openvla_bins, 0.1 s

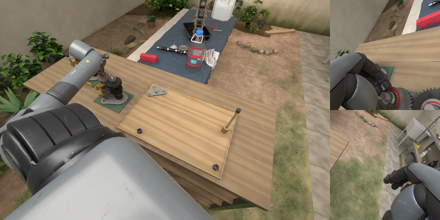R 576 241 307, 0 59 81, 68 -59 43, 96, tips 17 -13 122, 29 106 123, 6 107 125, -18 107 121. L -359 -214 806, -1 58 82, 30 78 -55, 23, tips 16 -26 123, 25 -67 124, 6 -65 124, -13 -40 67. Base. Head 43 54. Camera 721, 0 -59 -81

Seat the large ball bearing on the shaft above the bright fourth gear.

128 129 128 128 128 128 255 128 128 128 128 128 128 128 128 128 128 128 128 128 129 129 128 128 128 28 128 123 127 128 131 128 128 130 127 128 128 127 128 128 128 128 128
